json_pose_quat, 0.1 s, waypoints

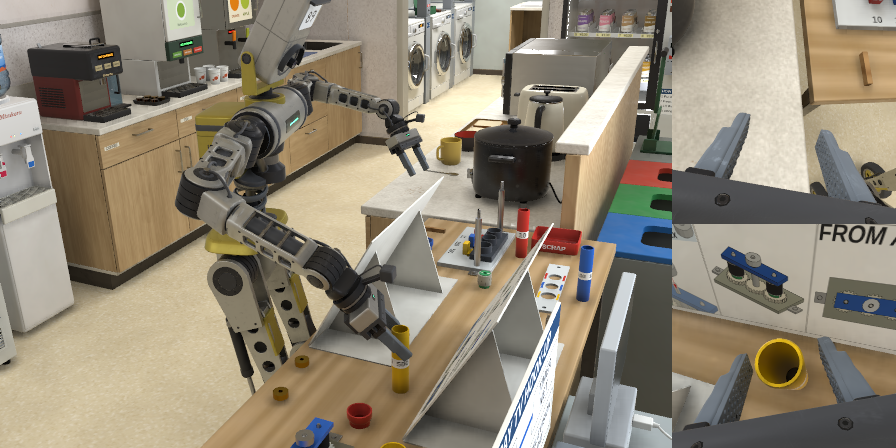R 474 -571 100, 65 14 -75, 21 -98 0, 61. L 378 403 125, 50 -27 -82, -47 -88 1, 61. Base. Camera 645 -1723 804, -23 90 -37, 97 23 -4
{"right": {"position": [0.474, -0.571, 0.100], "rotation": [0.038, -0.930, -0.097, -0.351], "gripper": 0.061}, "left": {"position": [0.378, 0.403, 0.125], "rotation": [0.075, 0.927, -0.231, 0.286], "gripper": 0.061}, "base": [0.000, 0.000, 0.000]}

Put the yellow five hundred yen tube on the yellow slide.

{"right": {"position": [0.474, -0.571, 0.101], "gripper": 0.022}, "left": {"rotation": [0.075, 0.927, -0.230, 0.287]}}
